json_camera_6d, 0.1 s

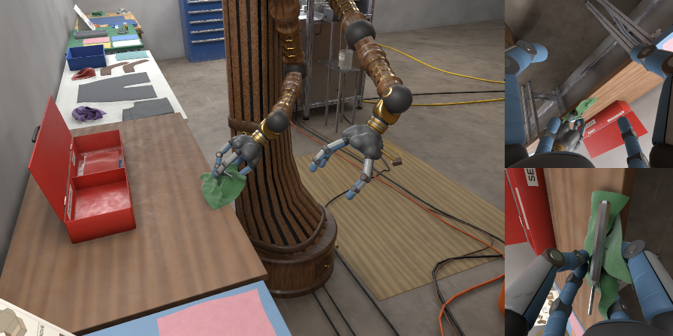R -119 24 1341, -74 67 7, 65 74 -17, 8, tips 0 -13 179, 28 1 180, 0 15 180, -13 0 180. L 252 29 1132, -54 79 29, 29 50 -82, 160, tips 0 89 179, 90 0 179, 0 -90 179, -90 0 179. Base. Camera 1599, -3 -86 -51
{"right": {"position": [-0.119, 0.024, 1.341], "rotation": [0.166, 0.082, 0.983, 0.649, 0.741, -0.171], "gripper": 0.008, "thumb": [0.000, -0.013, 0.179], "index": [0.028, 0.001, 0.180], "middle": [0.000, 0.015, 0.180], "ring": [-0.013, 0.000, 0.180]}, "left": {"position": [0.252, 0.029, 1.132], "rotation": [0.790, 0.360, 0.496, 0.286, 0.499, -0.818], "gripper": 0.160, "thumb": [0.000, 0.089, 0.179], "index": [0.090, 0.000, 0.179], "middle": [0.000, -0.090, 0.179], "ring": [-0.090, 0.000, 0.179]}, "base": [0.000, 0.000, 0.000]}

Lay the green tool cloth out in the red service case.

{"right": {"position": [-0.119, 0.024, 1.340], "rotation": [0.166, 0.081, 0.983, 0.649, 0.741, -0.171], "gripper": 0.000, "thumb": [0.000, -0.008, 0.179], "index": [0.026, 0.000, 0.179], "middle": [0.000, 0.008, 0.179], "ring": [-0.006, 0.000, 0.179]}, "left": {"position": [0.253, 0.029, 1.132], "rotation": [0.790, 0.361, 0.495, 0.286, 0.498, -0.819], "gripper": 0.159, "thumb": [0.000, 0.090, 0.179], "index": [0.090, 0.000, 0.178], "middle": [0.000, -0.089, 0.178], "ring": [-0.090, 0.000, 0.178]}, "base": [0.000, 0.000, 0.000]}
